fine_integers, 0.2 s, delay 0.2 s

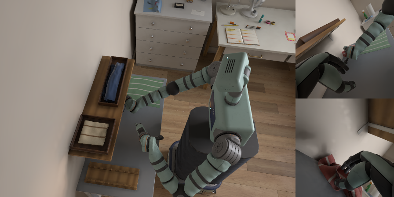R 686 -241 833, 47 -53 -71, 47 -52 71, 26, tips 13 20 105, 18 59 105, 3 58 105. L 470 86 953, 3 -31 -95, -61 75 -26, 30, tips 13 -18 104, 18 -61 105, 4 -61 105. Base. Camera 414 632 2111, 3 -55 -83, -99 -11 4
68569,-24130,83348,22239,8502,3474,2600,1288,2024,10466,1754,5920,10513,305,5848,10541,46961,8649,95281,9755,-28686,4710,2987,1256,-1814,10422,1760,-6072,10540,382,-6050,10478,0,0,0

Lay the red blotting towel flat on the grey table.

68549,-24087,83357,22239,8505,3475,1360,1297,2701,10463,1753,5416,10511,307,5111,10539,46972,8660,95277,9756,-28689,4701,3004,1269,-1839,10424,1757,-6047,10537,384,-6007,10475,-5,16,0
